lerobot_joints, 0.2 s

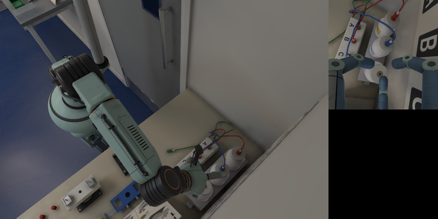R joints 18 37 66 44 67 -9, 652 -55 206, 31 53 -79, 89 -46 5, 35, tips 0 -26 132, 22 13 133, -22 13 133. Torso joints 269. Base. Camera 656 -250 922, -31 40 -86, 84 54 -5
{"j1.pos": 18.2, "j2.pos": 37.3, "j3.pos": 65.7, "j4.pos": 43.9, "j5.pos": 66.7, "j6.pos": -8.8, "grip.pos": 25, "thumb_x.pos": 0.0, "thumb_y.pos": -26.0, "thumb_z.pos": 132.5, "index_x.pos": 21.8, "index_y.pos": 12.9, "index_z.pos": 132.7, "middle_x.pos": -22.2, "middle_y.pos": 13.1, "middle_z.pos": 132.5, "t1.pos": 269.2, "forward.pos": 0.0, "left.pos": 0.0, "turn_left.pos": 0.0}

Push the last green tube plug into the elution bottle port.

{"j1.pos": 18.0, "j2.pos": 35.8, "j3.pos": 68.6, "j4.pos": 44.3, "j5.pos": 65.4, "j6.pos": -8.6, "grip.pos": 25, "thumb_x.pos": 0.0, "thumb_y.pos": -25.9, "thumb_z.pos": 132.5, "index_x.pos": 22.0, "index_y.pos": 13.1, "index_z.pos": 132.8, "middle_x.pos": -22.5, "middle_y.pos": 13.2, "middle_z.pos": 132.7, "t1.pos": 269.2, "forward.pos": 0.0, "left.pos": 0.0, "turn_left.pos": 0.0}
